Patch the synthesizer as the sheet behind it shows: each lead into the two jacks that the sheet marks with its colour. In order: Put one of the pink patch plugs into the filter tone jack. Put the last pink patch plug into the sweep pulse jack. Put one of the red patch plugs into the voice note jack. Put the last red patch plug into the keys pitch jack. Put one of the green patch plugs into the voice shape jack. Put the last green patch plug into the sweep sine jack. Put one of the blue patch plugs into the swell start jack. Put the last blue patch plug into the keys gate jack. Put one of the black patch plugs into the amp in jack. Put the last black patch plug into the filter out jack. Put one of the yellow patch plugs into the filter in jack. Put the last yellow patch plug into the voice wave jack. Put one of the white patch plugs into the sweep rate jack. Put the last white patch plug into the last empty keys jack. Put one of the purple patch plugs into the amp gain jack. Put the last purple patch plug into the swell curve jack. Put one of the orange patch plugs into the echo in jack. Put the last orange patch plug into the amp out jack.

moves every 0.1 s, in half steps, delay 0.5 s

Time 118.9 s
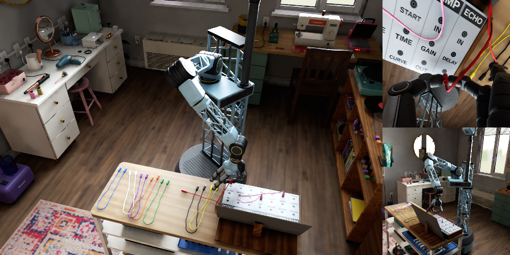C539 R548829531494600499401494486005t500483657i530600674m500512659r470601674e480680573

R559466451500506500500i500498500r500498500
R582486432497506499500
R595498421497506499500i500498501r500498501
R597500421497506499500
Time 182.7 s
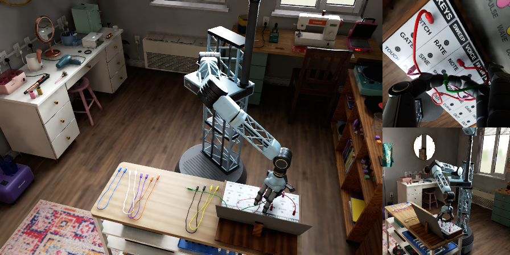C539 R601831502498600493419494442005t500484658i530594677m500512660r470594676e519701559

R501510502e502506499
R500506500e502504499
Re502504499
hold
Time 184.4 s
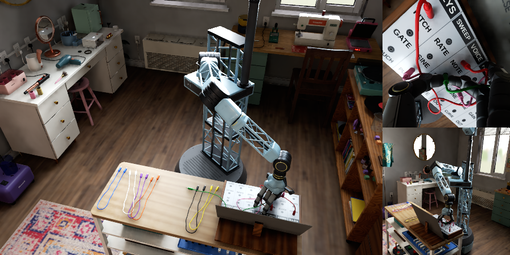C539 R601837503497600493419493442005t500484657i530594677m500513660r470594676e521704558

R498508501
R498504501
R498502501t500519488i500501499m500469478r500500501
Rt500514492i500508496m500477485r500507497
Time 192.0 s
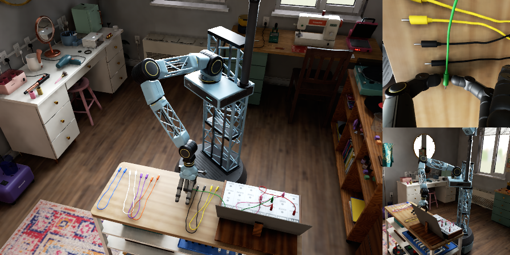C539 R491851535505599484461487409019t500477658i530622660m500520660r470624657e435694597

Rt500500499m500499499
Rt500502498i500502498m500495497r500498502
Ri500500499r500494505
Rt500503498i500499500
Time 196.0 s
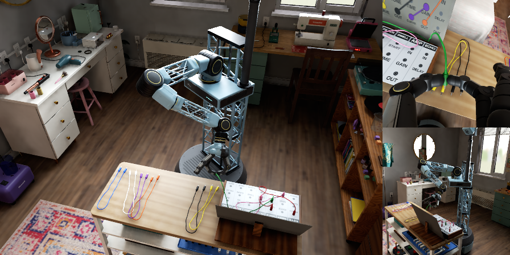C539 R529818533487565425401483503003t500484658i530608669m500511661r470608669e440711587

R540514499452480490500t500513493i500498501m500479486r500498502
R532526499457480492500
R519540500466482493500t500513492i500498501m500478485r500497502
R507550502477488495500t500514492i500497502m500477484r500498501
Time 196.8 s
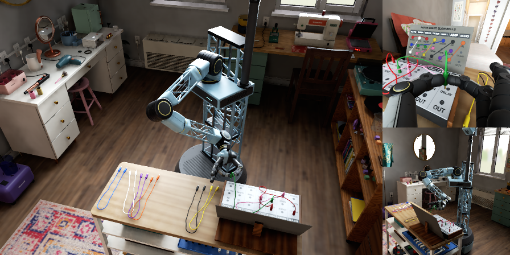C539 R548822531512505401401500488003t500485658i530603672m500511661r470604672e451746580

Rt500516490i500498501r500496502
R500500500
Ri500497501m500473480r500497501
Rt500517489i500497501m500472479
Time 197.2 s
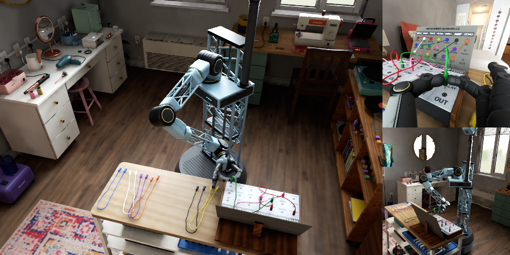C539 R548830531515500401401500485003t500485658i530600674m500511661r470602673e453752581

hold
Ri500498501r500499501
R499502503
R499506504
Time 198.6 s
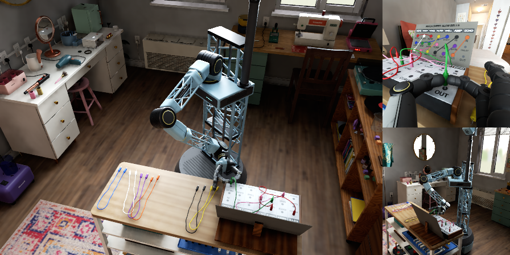C539 R548834532515500401401500485003t500485658i530594676m500511661r470595676e454756581

R499504503
R499506503
R499508503
R499508503
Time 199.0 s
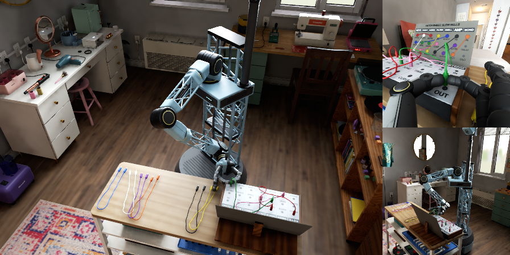C539 R548834531515500401401500485003t500485658i530594676m500511661r470595676e454756581

R501506502
hold
R499502503500500500500
hold
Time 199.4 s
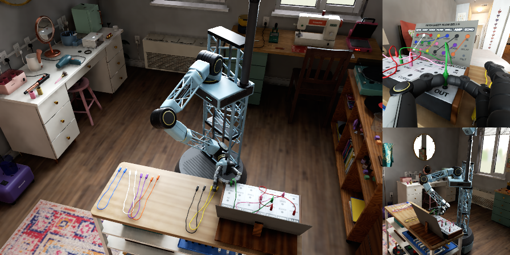C539 R548835531515499401401500485003t500485658i530594676m500511661r470595676e454757581

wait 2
Rt500513492m500478484r500499500
Rt500504498m500492496r500499500
Rt500499500m500500501r500501500
Rm500501500r500501500
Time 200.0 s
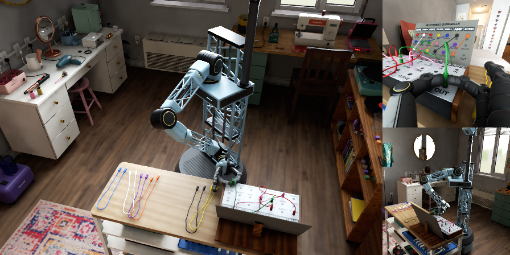C539 R548835531515499401401500485003t500485658i530594676m500511661r470595676e455758581

R500500500t500499500
Rt500499500m500501499
Rt500496500m500503500
Rt500493500i500510495m500507500r500509495
Ri500517491m500508499r500517490
Ri500517490r500517490
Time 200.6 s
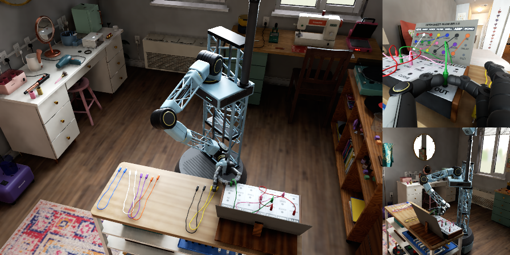C539 R548836532515499401401500485005t500484659i530594676m500512661r470596676e455758581

Rt500499499i500516489r500516489
Ri500514489m500501500r500513490
Ri500511492r500510492
R500500500503500501500i500507495
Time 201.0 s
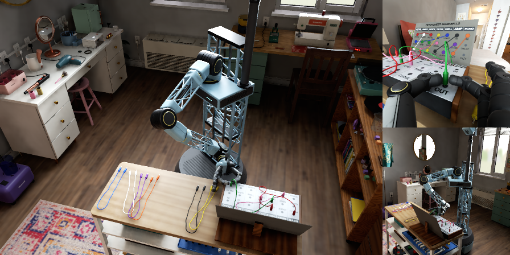C539 R548836531515499401401500485014t500479659i530600674m500516661r470600674e455758581

R500500500509500501500r500503497
R499498498520500503500
R499496498532502506500
R501496497541502507500i500501499
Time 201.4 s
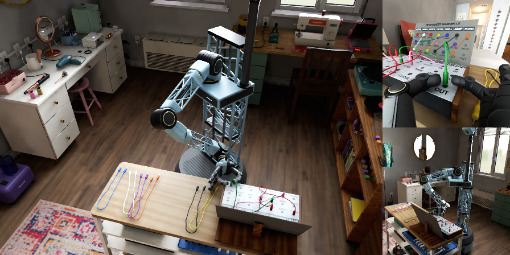C539 R548836531515499401401500485020t500477657i530622659m500521660r470621660e455758581

R501496497547502507500r500501500e484410491
R499496498548502508500
R501498497548500508500i500502498
R501498497548500508500
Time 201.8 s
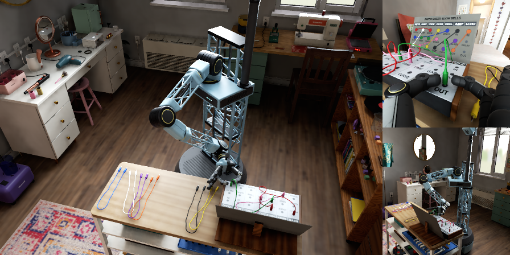C539 R548836531514510401401500486020t500477657i530624658m500521660r470624657e453755581

R499496498550502508500
R499496498550502510500
R501496496548500510500
R501498496546500509500
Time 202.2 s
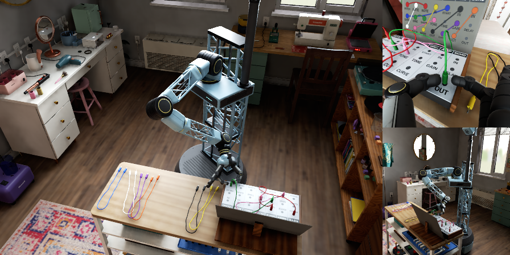C539 R548836531511542410401499487020t500477657i530623658m500521660r470625656e450738580

R501498497543500508500
R499496498541500509500
R499496496539500507500
R500498494537500508500e554434491
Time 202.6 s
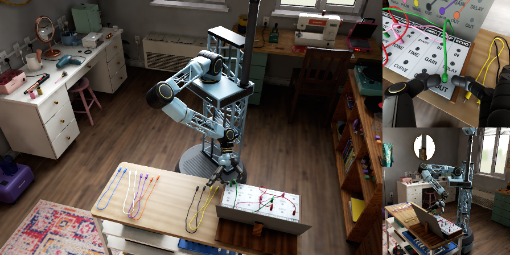C539 R548836531507570429401498488020t500477657i530623659m500521660r470625657e453717577

R498498494535500509500e538464493
R498498494534500507500e513496495
R499500496536500506500e504514494
R499500496537500508500e509524488
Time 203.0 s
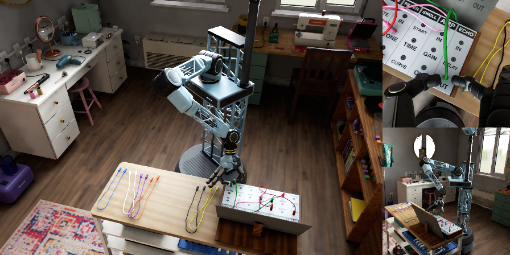C539 R548836531503588453401496487020t500477658i530623659m500521660r470625657e463696575

R499500498534500507500
R500500500525500504500
R498500501514500503500
hold
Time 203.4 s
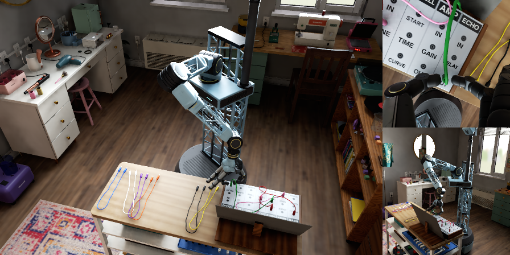C539 R548836531498597477401495486020t500477657i530623659m500521660r470625657e470688574

hold
hold
hold
R501500502
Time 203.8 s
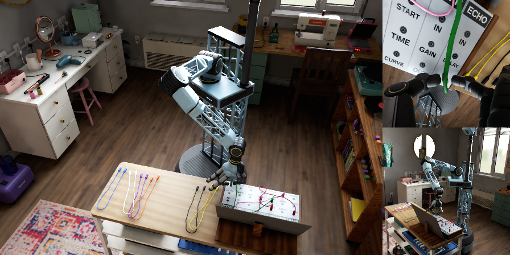C539 R548836531495600498401494485020t500477657i530623659m500521660r470625657e471693572

hold
R501500502t500502500i500502498m500498500
R501500502t500505500m500495500
hold
Rt500504500m500495500
Rt500503500m500495500
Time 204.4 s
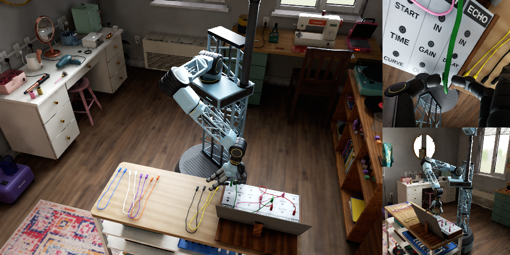C539 R548836531494600499401494485020t500477658i530623659m500521660r470625657e472693571

Rt500498500m500495500
Rt500502498i500502498m500494497r500499500
Rt500510494i500499501m500483489r500496503
Rt500518489i500496504m500475481r500493506
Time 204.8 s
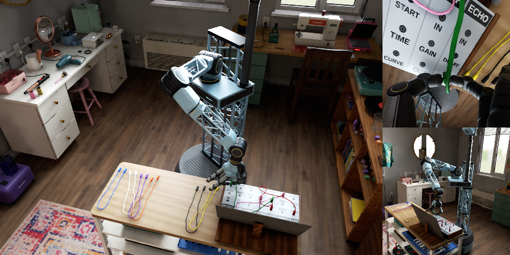C539 R548836531494600499401494485012t500481658i530622660m500516660r470625657e472693571

Rt500519488i500493506m500473480r500493505
Rt500520488i500491506m500472480r500494504
R500496500i500492506m500471480r500496503
R498492501i500492505r500499501
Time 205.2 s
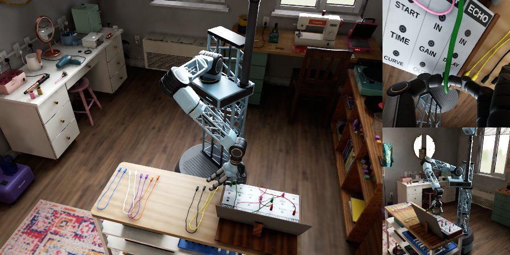C539 R548836531494600499401494485007t500482657i530621660m500512659r470620661e472693571

R498486501i500492505r500501499
R498480501
R500480500i500494503m500471479
R500478500i500495503r500496502
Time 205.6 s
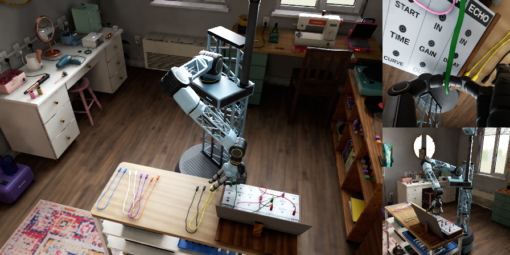C539 R548836531494600499401494485006t500483657i530613667m500512659r470608670e472694571

R500460500i500495503r500495503
R498438501i500495502r500494503
R499422503i500498501r500495503
R504418501i500498500r500496502
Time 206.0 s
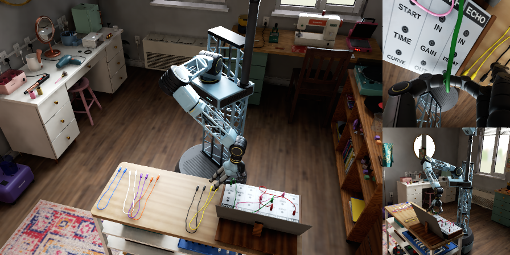C539 R548833531494600499401494485005t500484657i530604672m500512659r470608670e472692572

R518424491500496500500i500498501r500496502
R534438482500492500500
R565464468500490500500
R591484457500490500500
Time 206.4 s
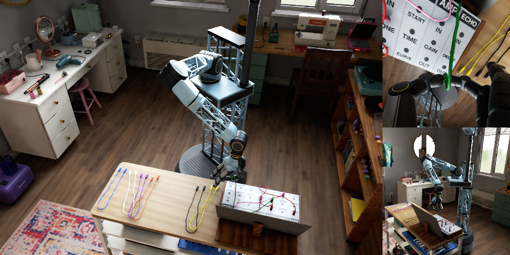C539 R548821531494600498401494485005t500484657i530598675m500512659r470602673e470683576

R609496448500490500500i500498500r500498501
R610500446499490498500
R610500446497490499500
R610500446497490499500
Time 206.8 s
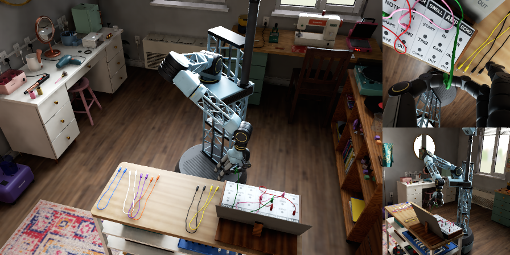C539 R553808529494600498402494481005t500484657i530596676m500512659r470598675e471677578

R612500445496490499500
R610500446496490499500
R607502449497492499500
R600506452497494499500
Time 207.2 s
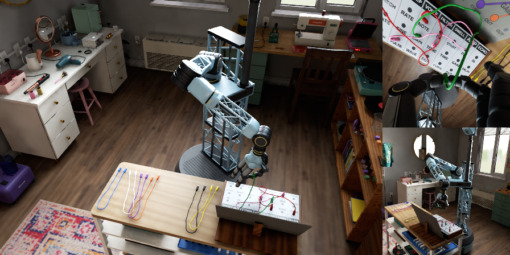C539 R576807517495600498404495474005t500484657i530594676m500512659r470597676e488683569

R576524462
R549544476
R521562488
R505574496
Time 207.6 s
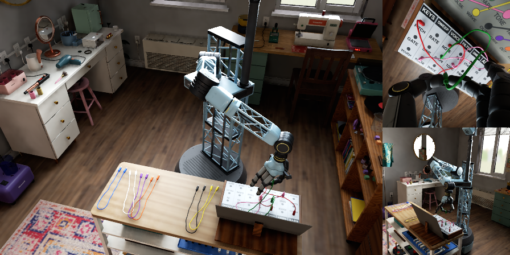C539 R600808506495600497406494467005t500484657i530594676m500512659r470597676e508692562

R497574499t500520488m500469478
R498564501
R501542502
R500522500
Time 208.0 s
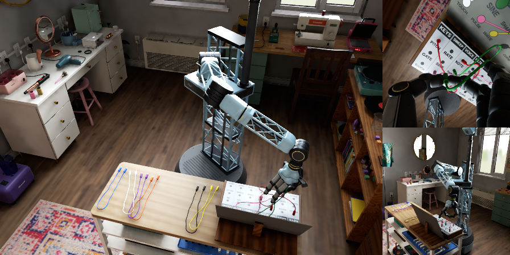C539 R614814499495600497406494465005t500484657i530594676m500512659r470597676e525702559

R498508501
hold
hold
hold
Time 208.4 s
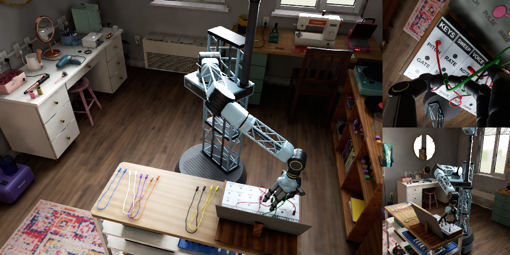C539 R614829499495600496406494465005t500484657i530594676m500512660r470597676e528711557

hold
R501502502
R501506504497500499500
R502512506
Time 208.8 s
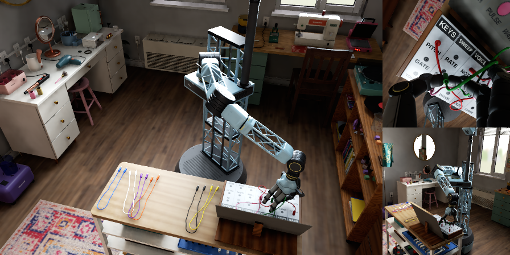C539 R614831498495600496406494465005t500484657i530594676m500512660r470597676e529713557

R501514508498500501500
R503514508498500501500
R501512504
R498510501
hold
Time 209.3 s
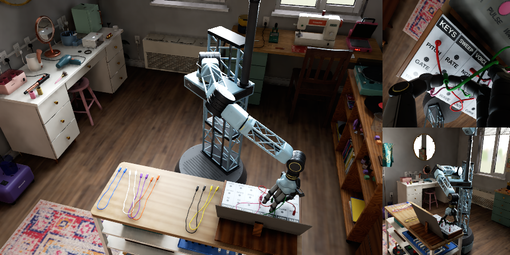C539 R614832499496600494406494465005t500484657i530594676m500512660r470597676e528713557

R500502500
hold
hold
R500506500
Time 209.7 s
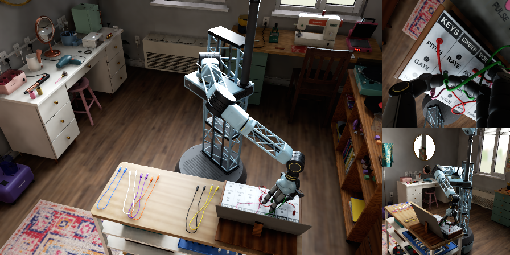C539 R615835500495600494406493465005t500484657i530594676m500513660r470597676e529714557

R498512501
R499514503
R501516502
R501516502
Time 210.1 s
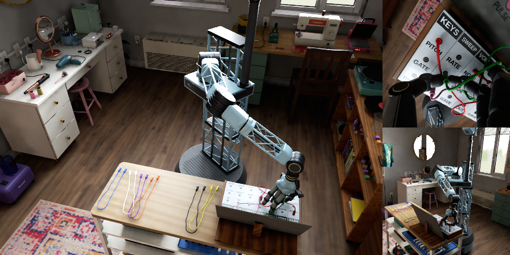C539 R615835500495600494406493465005t500484657i530594676m500513660r470597676e529714557

R501518502
R501524502
R501526502
R501522502
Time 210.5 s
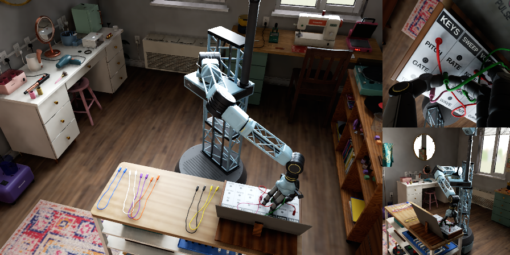C539 R615837500495600493406493465005t500484657i530594676m500513660r470597676e529715557

hold
R499514503
R499508503
R498504501
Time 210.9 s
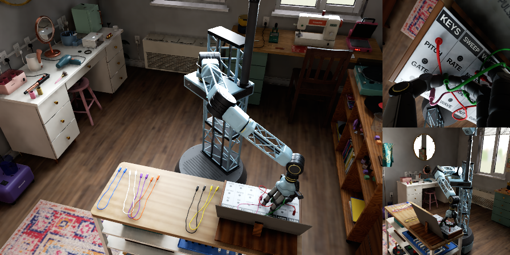C539 R615838500494600493406492466005t500484657i530594676m500513660r470598675e530716557

R498502501i500501500r500499500
Rt500514492i500509496m500477485r500506497
Rt500502497i500517491m500494495r500516490
Rt500494501i500520488m500506500r500523485
Rt500493501i500516489m500508500r500523484
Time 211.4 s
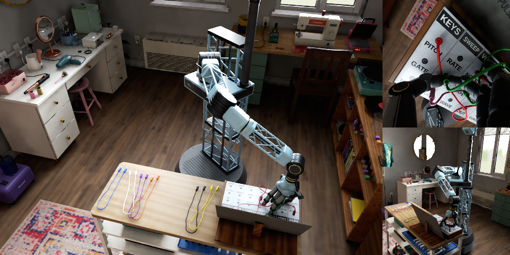C539 R615838500494600493406492465005t500484657i530594676m500513660r470598675e531716557

Rt500493501i500514490m500508501r500518486
Rt500494501i500510493m500507501r500510491
Ri500507495r500502498
Rt500497501
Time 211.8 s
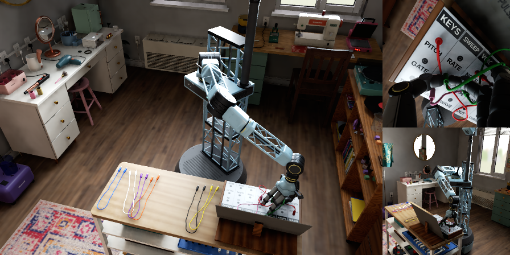C539 R615838500495600493406493465007t500483657i530606670m500513659r470606671e530716557

hold
Rt500499501
Rm500500501
Rt500501500m500499500
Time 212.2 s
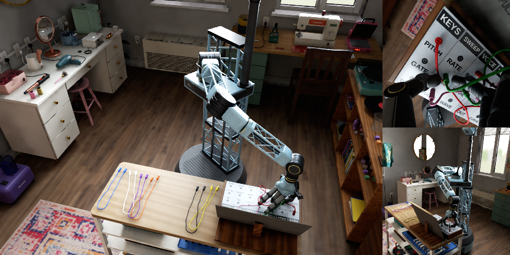C539 R615838500495600493406493465022t500476657i530623658m500522660r470626656e530716557

R500498500t500499500m500501500
R501490502t500499500
R503480503
R508466504
R515452505t500501500
R517426507m500499500
R515402507
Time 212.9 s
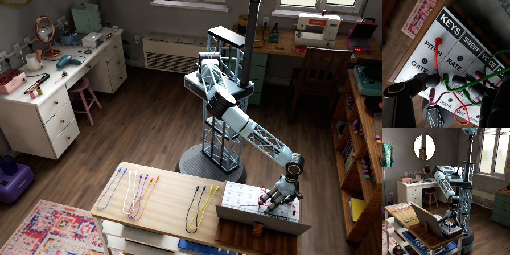C539 R615838500495600494406493465025t500475658i530624657m500523660r470624658e529716557

R501390508
R480400509
R445428518
R410460528
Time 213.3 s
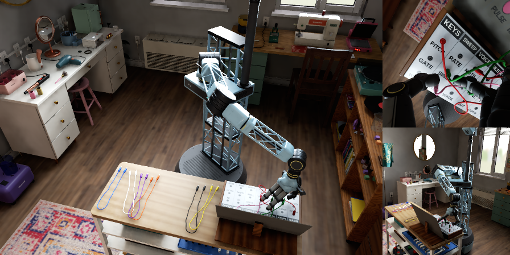C539 R617830501495600493406493465026t500475658i530625657m500524660r470623658e529712557

R387484534501500502500
R377496537
R374500539503500501500
R372500539
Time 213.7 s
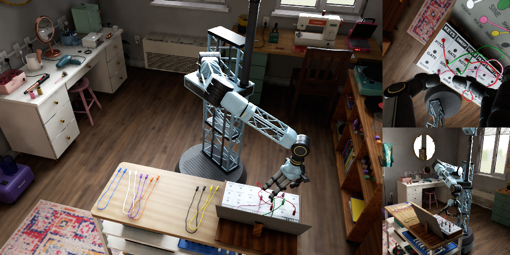C539 R615808502496600493406493465024t500475658i530625657m500523660r470623659e526699559

R372500539503502503500
R372502541
R374500539
R374500539
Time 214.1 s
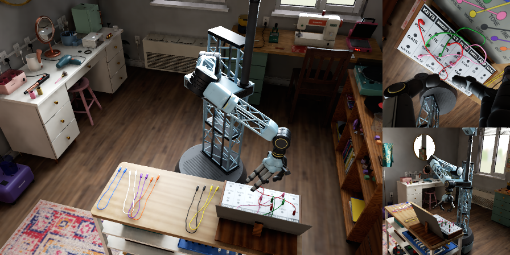C539 R592805510495600492406493465024t500475658i530625657m500523660r470623659e505688563

R374500539
R374500539501500504500
R374500539
R374500541
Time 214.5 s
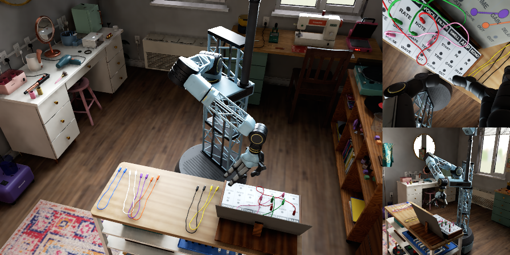C539 R564805519494600493406492466024t500475658i530625657m500523660r470623659e483680571

R374500539
R374500539503502501500
R374500539
R374500539501500504500
